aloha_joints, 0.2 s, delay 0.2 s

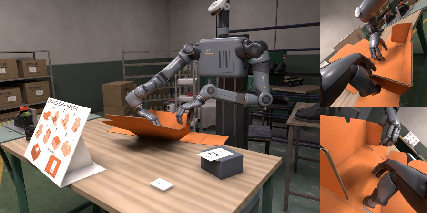R joints 32 37 -32 77 85 -81 -81, 549 -189 798, 1 1 -100, -21 98 1, 72, tips 17 2 123, 28 91 124, 6 90 124, -16 91 121. L joints -4 13 -47 117 -6 -57 16, 446 -33 857, 18 -13 -98, -81 54 -22, 41, tips 16 -18 123, 26 -75 124, 6 -75 124, -15 -75 121. Torso joints 696. Base. Camera 1584 756 1239, -75 -63 -21, -64 77 -4
[-0.076, 0.222, -0.812, 2.043, -0.113, -0.988, 0.287, 0.43, 0.016, -0.018, 0.123, 0.026, -0.075, 0.124, 0.006, -0.075, 0.124, -0.015, -0.075, 0.121, 0.561, 0.652, -0.565, 1.335, 1.480, -1.408, -1.410, 0.75, 0.017, 0.002, 0.123, 0.028, 0.091, 0.124, 0.006, 0.090, 0.124, -0.016, 0.091, 0.121, 0.696, 0.000, 0.000, 0.000]

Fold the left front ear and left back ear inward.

[0.180, 0.216, -0.921, 1.933, 0.061, -1.169, 0.347, 0.42, 0.018, -0.019, 0.123, 0.026, -0.075, 0.124, 0.006, -0.075, 0.124, -0.015, -0.075, 0.121, 0.564, 0.637, -0.577, 1.301, 1.470, -1.396, -1.424, 0.76, 0.017, 0.002, 0.124, 0.028, 0.091, 0.125, 0.006, 0.094, 0.126, -0.017, 0.091, 0.121, 0.695, 0.000, 0.000, 0.000]
